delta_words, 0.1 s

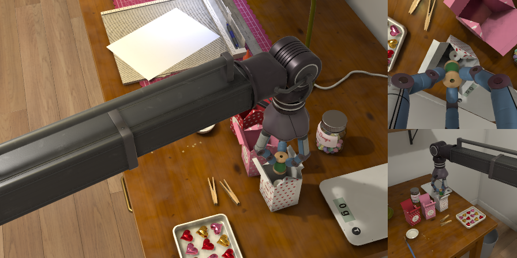R 144 852 674, 0 100 0, 94 0 33, 23, tips 0 -20 146, 17 9 147, -17 9 147. Camera 1005, -3 75 66, 100 4 0

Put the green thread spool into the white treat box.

R down 28 tipaway 0 close 15t500508497i488495495m512493494
